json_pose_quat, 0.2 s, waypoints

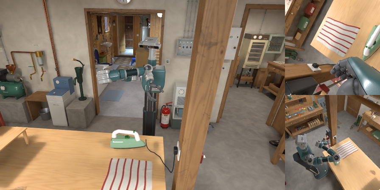R 392 59 451, 49 79 -37, 44 -59 -68, 63, tips 15 8 125, 21 85 126, 4 86 125, -12 86 122, -27 88 109. Camera 1446 16 939, -90 -6 -42, -8 100 2
{"arm": {"position": [0.392, 0.059, 0.451], "rotation": [0.447, -0.824, -0.080, -0.339], "gripper": 0.063, "thumb": [0.015, 0.008, 0.125], "index": [0.021, 0.085, 0.126], "middle": [0.004, 0.086, 0.125], "ring": [-0.012, 0.086, 0.122], "little": [-0.027, 0.088, 0.109]}}

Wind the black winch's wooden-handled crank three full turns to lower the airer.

{"arm": {"position": [0.389, 0.090, 0.405], "rotation": [0.485, -0.821, -0.036, -0.298], "thumb": [0.015, 0.007, 0.125], "index": [0.021, 0.086, 0.126], "middle": [0.004, 0.085, 0.125], "little": [-0.027, 0.089, 0.109]}}
